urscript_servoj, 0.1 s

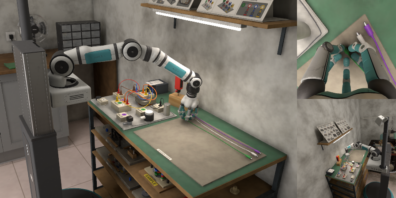R joints 21 73 49 11 62 63, 728 -208 32, 0 18 -98, 0 -98 -18, 27, tips 0 -21 147, 20 -6 146, 13 17 146, -13 18 147, -21 -6 147. Torso joints 750. Base. Camera -353 -1459 817, 50 78 -38, 85 -53 2
servoj([0.3647, 1.2748, 0.8560, 0.1962, 1.0844, 1.1083])
rq_move(211)
set_thumb([0.000, -0.021, 0.147])
set_index([0.020, -0.006, 0.146])
set_middle([0.013, 0.017, 0.146])
set_ring([-0.013, 0.018, 0.147])
set_little([-0.021, -0.006, 0.147])
set_torso([0.750])
set_base([0.000, 0.000, 0.0000])

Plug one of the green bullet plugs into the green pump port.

servoj([0.3646, 1.2876, 0.8479, 0.1966, 1.0786, 1.1071])
set_index([0.021, -0.006, 0.147])
set_middle([0.013, 0.018, 0.147])
set_little([-0.022, -0.007, 0.147])
set_base([0.000, 0.000, -0.0002])
